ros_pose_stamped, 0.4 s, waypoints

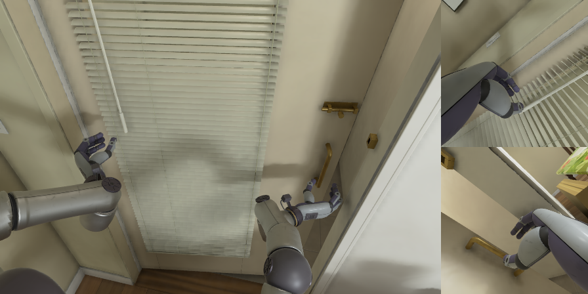R 773 -220 995, 100 4 -1, 4 -100 1, 51, tips 17 18 137, 26 85 138, 5 86 138, -15 87 134. L 488 413 1187, 99 13 0, 13 -99 0, 26, tips 16 -30 137, 24 -73 138, 6 -73 138, -14 -74 134. Camera 39 -173 1776, 66 31 -68, 43 -90 1
right_pose: {position: {x: 0.7733, y: -0.2196, z: 0.9953}, orientation: {x: -0.709, y: -0.018, z: -0.705, w: 0.008}}
right_gripper: {position: 0.0513}
right_thumb: {thumb_x: 0.0165, thumb_y: 0.0178, thumb_z: 0.1369}
right_index: {index_x: 0.0256, index_y: 0.0855, index_z: 0.1377}
right_middle: {middle_x: 0.0055, middle_y: 0.0858, middle_z: 0.1378}
right_ring: {ring_x: -0.0150, ring_y: 0.0868, ring_z: 0.1340}
left_pose: {position: {x: 0.4884, y: 0.4129, z: 1.1873}, orientation: {x: -0.706, y: -0.047, z: -0.705, w: 0.048}}
left_gripper: {position: 0.0256}
left_thumb: {thumb_x: 0.0162, thumb_y: -0.0304, thumb_z: 0.1371}
left_index: {index_x: 0.0244, index_y: -0.0725, index_z: 0.1376}
left_middle: {middle_x: 0.0055, middle_y: -0.0726, middle_z: 0.1377}
left_ring: {ring_x: -0.0138, ring_y: -0.0736, ring_z: 0.1339}

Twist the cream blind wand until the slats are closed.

right_pose: {position: {x: 0.8146, y: -0.2157, z: 1.0002}, orientation: {x: -0.709, y: -0.018, z: -0.704, w: 0.009}}
right_gripper: {position: 0.0402}
right_thumb: {thumb_x: 0.0166, thumb_y: 0.0241, thumb_z: 0.1369}
right_index: {index_x: 0.0256, index_y: 0.0815, index_z: 0.1377}
right_middle: {middle_x: 0.0055, middle_y: 0.0792, middle_z: 0.1378}
right_ring: {ring_x: -0.0148, ring_y: 0.0803, ring_z: 0.1341}
left_pose: {position: {x: 0.4993, y: 0.4086, z: 1.1889}, orientation: {x: -0.703, y: -0.084, z: -0.701, w: 0.085}}
left_gripper: {position: 0.0258}
left_thumb: {thumb_x: 0.0163, thumb_y: -0.0301, thumb_z: 0.1371}
left_index: {index_x: 0.0239, index_y: -0.0727, index_z: 0.1377}
left_middle: {middle_x: 0.0055, middle_y: -0.0727, middle_z: 0.1378}
left_ring: {ring_x: -0.0142, ring_y: -0.0735, ring_z: 0.1340}
